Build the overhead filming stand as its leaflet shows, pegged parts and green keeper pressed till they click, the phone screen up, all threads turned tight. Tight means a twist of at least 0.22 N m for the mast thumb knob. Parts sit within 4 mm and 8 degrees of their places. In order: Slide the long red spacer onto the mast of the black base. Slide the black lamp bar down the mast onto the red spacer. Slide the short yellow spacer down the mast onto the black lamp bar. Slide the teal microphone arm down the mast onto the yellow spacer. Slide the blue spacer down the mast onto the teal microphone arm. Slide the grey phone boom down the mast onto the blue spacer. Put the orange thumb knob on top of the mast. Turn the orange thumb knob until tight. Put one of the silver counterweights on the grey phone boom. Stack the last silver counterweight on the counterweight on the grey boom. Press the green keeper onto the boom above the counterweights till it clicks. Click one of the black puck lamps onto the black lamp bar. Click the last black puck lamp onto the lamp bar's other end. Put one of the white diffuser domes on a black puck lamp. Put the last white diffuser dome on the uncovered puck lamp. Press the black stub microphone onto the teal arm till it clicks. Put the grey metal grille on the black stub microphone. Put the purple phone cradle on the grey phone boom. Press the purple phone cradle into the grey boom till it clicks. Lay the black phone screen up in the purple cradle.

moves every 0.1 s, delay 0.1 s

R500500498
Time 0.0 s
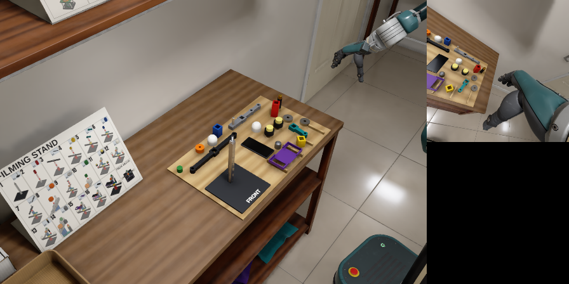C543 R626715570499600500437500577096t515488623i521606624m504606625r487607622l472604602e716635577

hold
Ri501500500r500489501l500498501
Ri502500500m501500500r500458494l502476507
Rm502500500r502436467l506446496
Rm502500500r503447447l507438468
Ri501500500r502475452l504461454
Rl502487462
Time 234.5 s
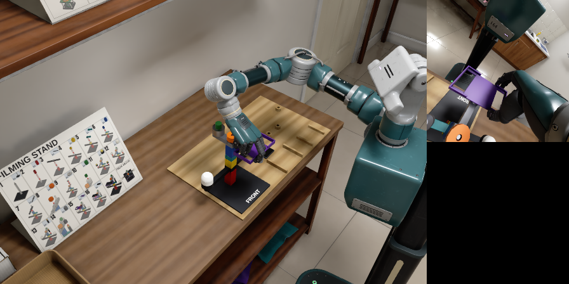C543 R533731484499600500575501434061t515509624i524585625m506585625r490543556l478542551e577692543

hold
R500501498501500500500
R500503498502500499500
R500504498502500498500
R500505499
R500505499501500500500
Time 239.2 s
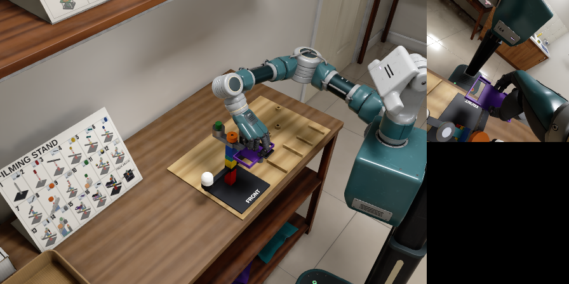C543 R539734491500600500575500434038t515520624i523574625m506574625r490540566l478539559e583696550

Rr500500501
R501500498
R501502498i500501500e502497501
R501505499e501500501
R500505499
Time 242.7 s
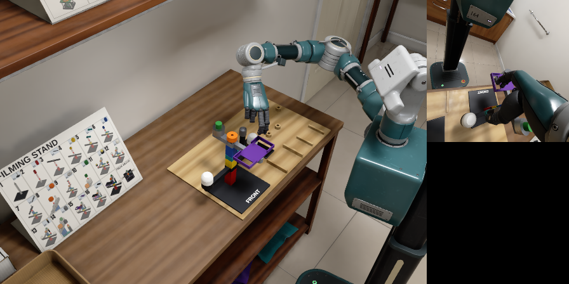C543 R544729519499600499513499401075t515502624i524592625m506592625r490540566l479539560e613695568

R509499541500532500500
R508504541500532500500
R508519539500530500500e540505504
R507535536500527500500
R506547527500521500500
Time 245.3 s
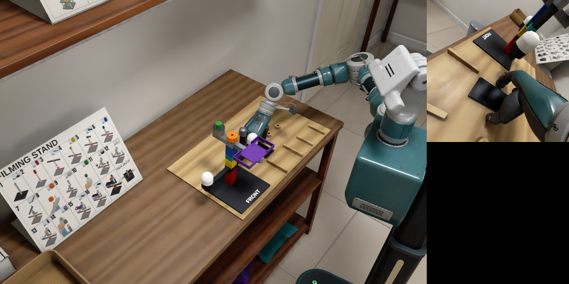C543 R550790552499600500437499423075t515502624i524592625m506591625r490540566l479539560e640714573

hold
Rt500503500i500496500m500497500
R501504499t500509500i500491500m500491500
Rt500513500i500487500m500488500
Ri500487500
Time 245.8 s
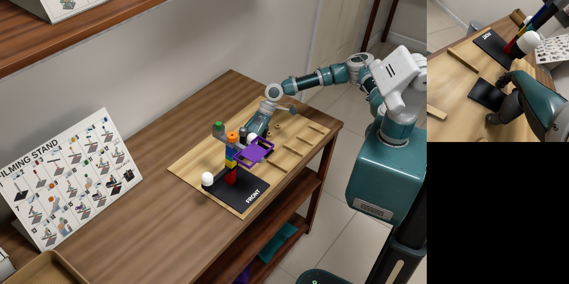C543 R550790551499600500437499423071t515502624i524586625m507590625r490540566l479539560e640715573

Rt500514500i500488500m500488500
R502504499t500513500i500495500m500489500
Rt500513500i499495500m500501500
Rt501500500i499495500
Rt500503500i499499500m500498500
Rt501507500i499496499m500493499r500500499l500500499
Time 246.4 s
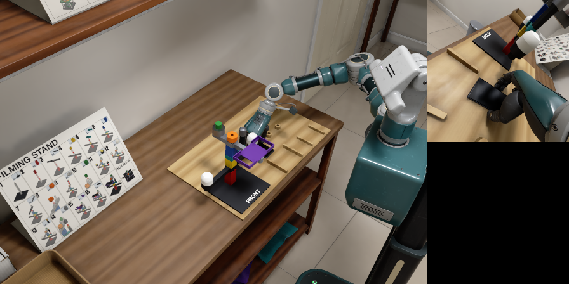C543 R550790552499600500437499423056t514508624i524579626m506581625r490540566l479539560e640715573

Rt501513500i499494499m500492499r500500497l501500497
Rt501514499i499493499
Rt501514499r500500497
Rt501514499r500500497l501500497
Rm500493499
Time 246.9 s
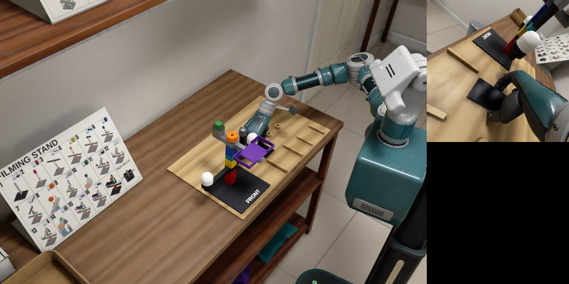C543 R550790552499600500437500423055t515509624i523578625m507578625r490540563l479539557e640715573

Rr500500497
Rr500500497l500500498
hold
Rm499493499r499501497l500501498
R502503499
R502500499
R502496499t501514499i500493500r500501499l500501499
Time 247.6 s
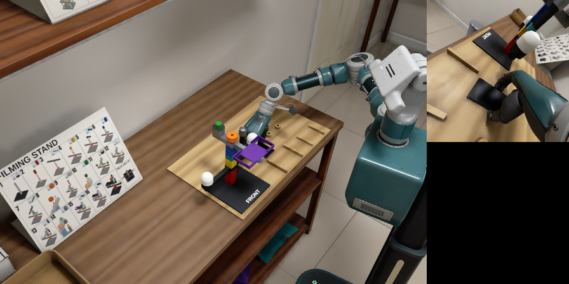C543 R550790552499600500437500423054t514509624i523578625m506578625r490541558l479540552e640715573

R501492499
R500490499
R500493498t501514499r500501499l500501499
hold
hold
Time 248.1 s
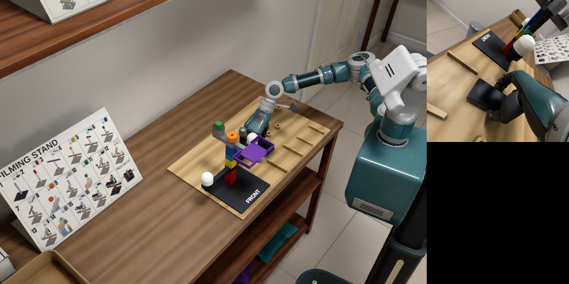C543 R550787552500600500437500423054t515509624i524578626m506578625r490542557l479541551e641714573

hold
R501485499
R501468499
R500452498
R500442498e507481501
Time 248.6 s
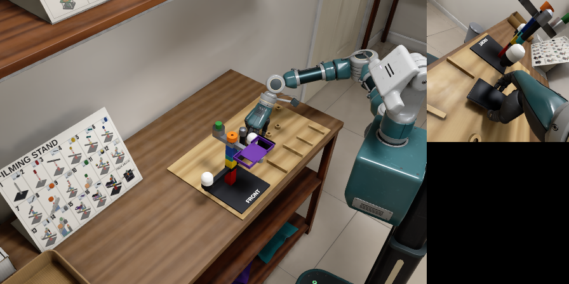C543 R550778552499600500437500423054t515509624i524578626m506578625r490542556l478542551e642712573

R500436498e505479501
R500434498e503481500
R500435494500503500500
R498436488500508500500
R496443477500517499500e503480499
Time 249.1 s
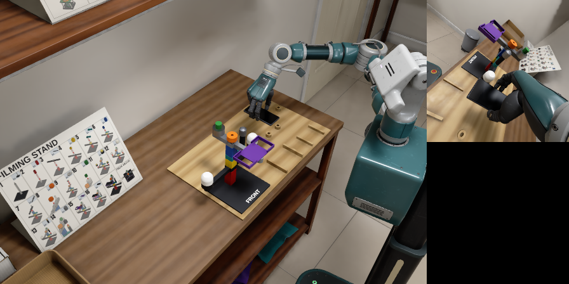C543 R550743550499600500434499425054t515509624i524578626m506578625r490542556l478542551e645701573

R494452466500525499500e501477498
R492469459501531500500
R491484456500533500500
R492495455499534500500
R492499456499534500500t500514499r499501500
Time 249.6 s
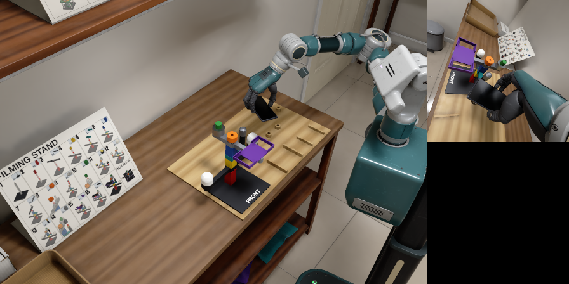C543 R547725533500600501408500461054t515509624i524578626m506578625r490542556l478542551e643691572

R492501455500534500500
R491500455500534501500
R491500454500535501500e444468481
R492500455499535501500e438466471
R492500456500534500500e436469463
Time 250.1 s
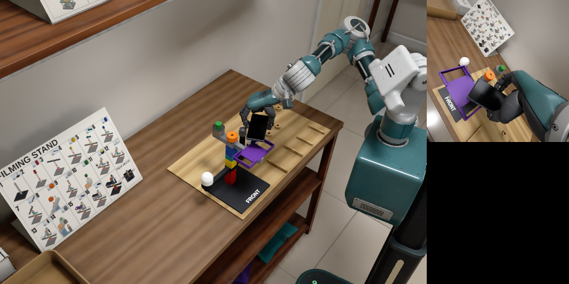C543 R541726507499600501404499530054t514509624i524578626m506578625r489543556l478542551e620677567

R492502459500531500500e440475458
R495508470500523500500
R498513483500513500500
R500511493499506500500
R500506497
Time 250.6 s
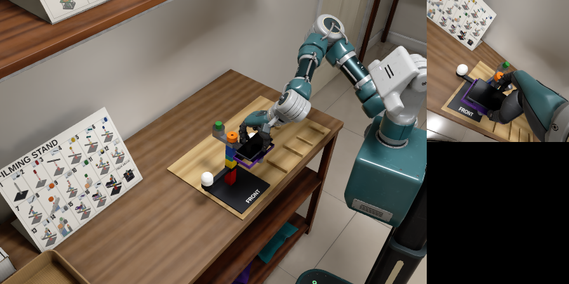C543 R538730492500600501425499566054t514509624i524578626m506578625r489543556l478542551e594667549

R500503498
hold
hold
hold
hold
R501500499498500498500
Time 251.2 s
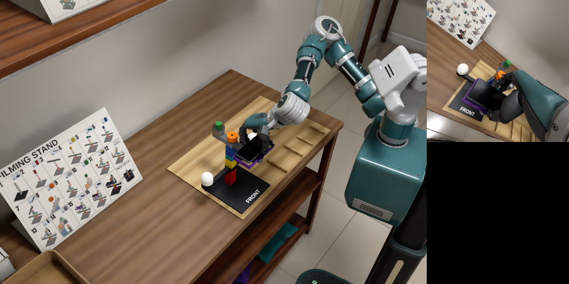C543 R538731492500600501425499567054t514509624i524578626m506578625r489543556l478542551e592668548

R501500500493500494500
R500501500492500494500
R500502500495500497500
R500503499
R500502499
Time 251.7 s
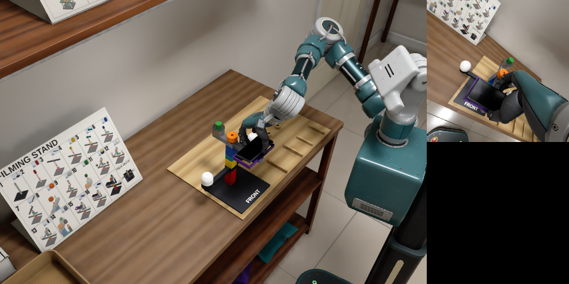C543 R539732492506599492426510566054t514509624i524578626m506578625r489543556l478542551e594671551

R499502499
R499501500
R499501500501500500500
R500500499502500502500
R501501497503500504500
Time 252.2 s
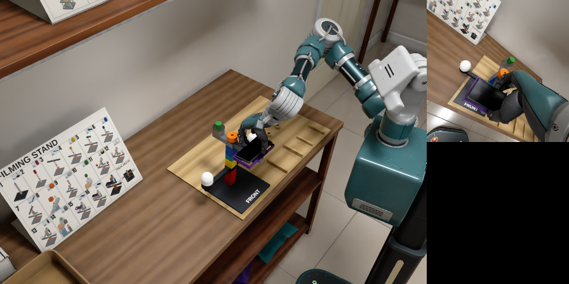C543 R538733492507599492426510566054t514509624i524578626m506578625r489543556l478542551e594672551

R502502497505500505500
R502503497505500505500
R502504497504500504500
hold
R501501498501500501500
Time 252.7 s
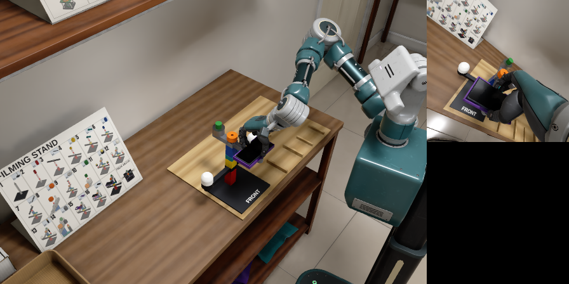C543 R538734492499600499425500566054t514509624i524578626m506578625r489543556l478542551e592671549

hold
hold
Rt500511500i500495499m500494499
Rt500504500i500498500m500498500
Rt500499500i500501500m500501500
Rt500499500
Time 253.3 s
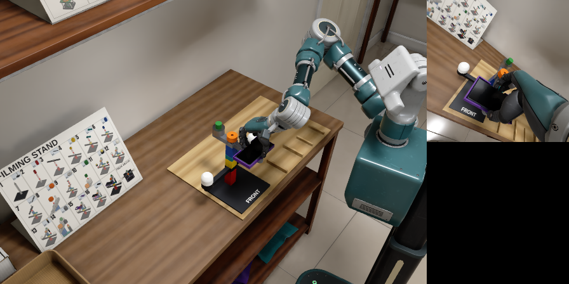C543 R538735492498600500425498566054t514508624i524578626m506578626r489543556l478542551e591671549

Rt500498500i500502500m500502500
R500500499t500498500i500503500m500502500
Rt500495500i500506500m500506500r500500501l500500501
Rt501494500i500510500m500510500r500498503l500498504
Rt501497500r501497504l500499503
Rt501500500r500498507l501498505
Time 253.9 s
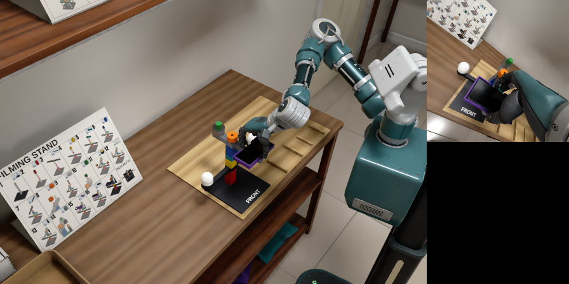C543 R538735492498600500425498566070t514502624i524587626m506587626r490542558l478541553e591671549

Rt501502500r500499505l501500503
Rr500500504l500500503
Rr500500502l500500502
Rt500501500r500500502
hold
R501498498l501500501
R501487498
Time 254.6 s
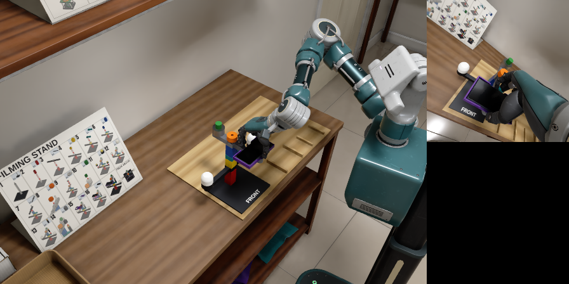C543 R538735492498600500425498566071t515503624i524590626m506590626r490540565l478540558e591671549

R501474499t500498500i500503499m500503499e510486500
R507466504t500492500i500508499m500508499l500499501e518482504
R513463509t500491500i500509500m500509500e525484509
R520466515
R525471519
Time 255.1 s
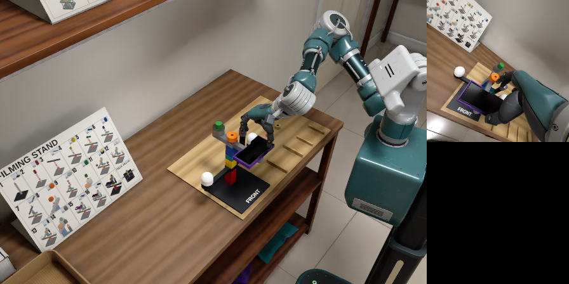C543 R541721494498600500425498566085t515497624i524597625m506597625r490540566l479539559e599664551

R524476518
R520482514500500499500
R511490507
R503496501
hold
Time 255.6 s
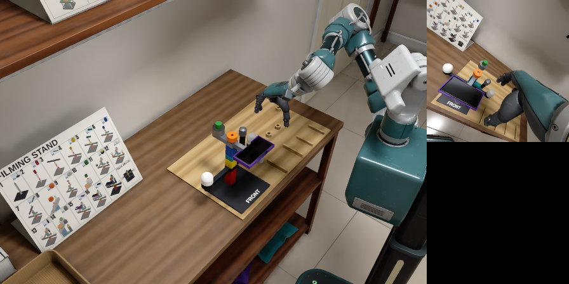C543 R552710503498600499425499566090t515494624i524599626m506599626r490540566l478539560e614662558

hold
hold
hold
hold
hold
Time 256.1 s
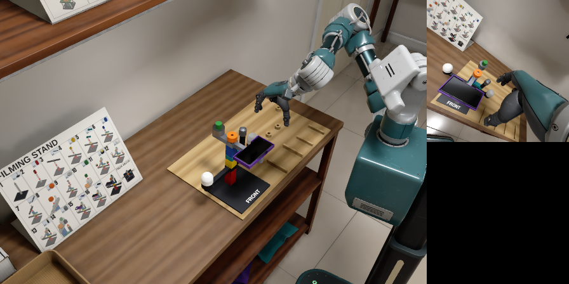C543 R552710503498600500425499566090t515494624i524599626m506599626r490540566l478539560e614662558

hold
hold
hold
hold
hold
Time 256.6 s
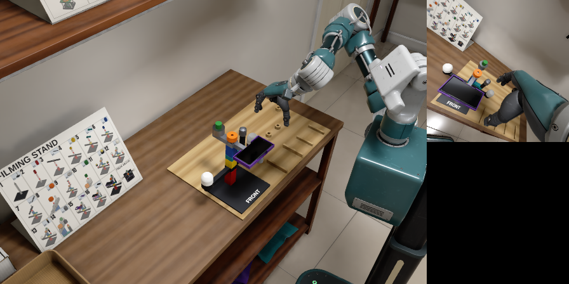C543 R552710503498600500425499566090t515494624i524599626m506599626r490540566l478539560e614662558

done
